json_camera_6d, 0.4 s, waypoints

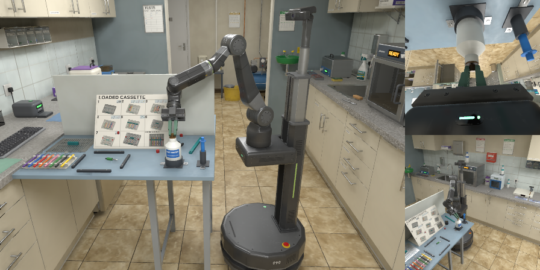R -139 -8 1382, 0 92 -40, 100 -1 -3, 12. Base. Camera 1555, -2 -93 -37
{"arm": {"position": [-0.139, -0.008, 1.382], "rotation": [0.032, 0.397, 0.917, 0.999, -0.011, -0.031], "gripper": 0.012}, "base": [0.000, 0.000, 0.000]}

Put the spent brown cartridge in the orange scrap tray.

{"arm": {"position": [-0.140, -0.029, 1.374], "rotation": [0.031, 0.397, 0.917, 1.000, -0.010, -0.029], "gripper": 0.007}, "base": [0.000, 0.000, 0.000]}
